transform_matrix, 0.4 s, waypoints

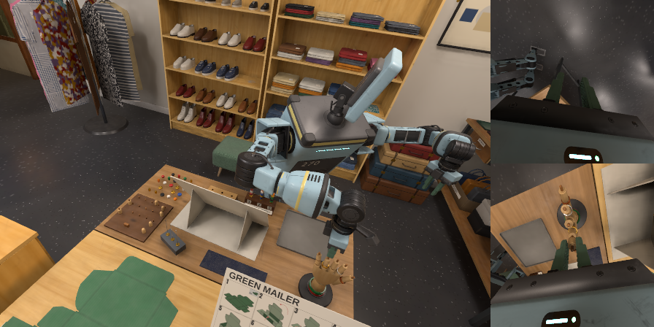R 548 -210 1037, 4 4 -100, 75 -67 0, 15. L 383 393 1057, 1 -1 -100, 99 11 1, 32. Base. Camera 879 -667 1703, -75 28 -60, 27 96 10
right matrix: 0.666 0.745 0.040 0.548 0.744 -0.667 0.041 -0.210 0.057 0.002 -0.998 1.037; gripper: 0.015
left matrix: -0.106 0.994 0.009 0.383 0.994 0.106 -0.005 0.393 -0.006 0.008 -1.000 1.057; gripper: 0.032
base: 0.000 0.000 0.000

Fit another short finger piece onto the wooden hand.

right matrix: 0.666 0.745 0.040 0.548 0.744 -0.667 0.041 -0.210 0.057 0.002 -0.998 1.019; gripper: 0.000
left matrix: -0.106 0.994 0.009 0.383 0.994 0.106 -0.005 0.393 -0.006 0.008 -1.000 1.056
